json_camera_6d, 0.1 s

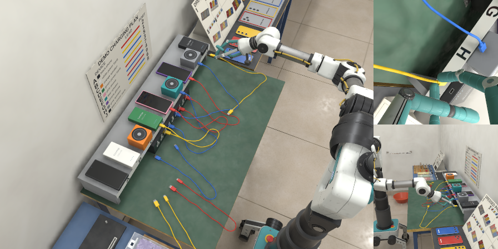R 148 -336 1748, -75 16 65, -60 -59 -55, 35, tips 0 53 154, 9 4 198, -8 2 198. Base. Camera 1385, -1 -55 -83
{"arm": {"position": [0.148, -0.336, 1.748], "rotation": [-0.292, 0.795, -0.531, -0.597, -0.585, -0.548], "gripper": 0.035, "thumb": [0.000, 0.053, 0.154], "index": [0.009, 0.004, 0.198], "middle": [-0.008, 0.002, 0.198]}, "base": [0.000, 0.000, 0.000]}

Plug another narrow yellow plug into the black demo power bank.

{"arm": {"position": [0.144, -0.340, 1.754], "rotation": [-0.335, 0.785, -0.520, -0.585, -0.606, -0.538], "gripper": 0.020, "thumb": [0.000, 0.053, 0.154], "index": [0.005, 0.003, 0.197], "middle": [-0.003, 0.002, 0.196]}, "base": [0.000, 0.000, 0.000]}
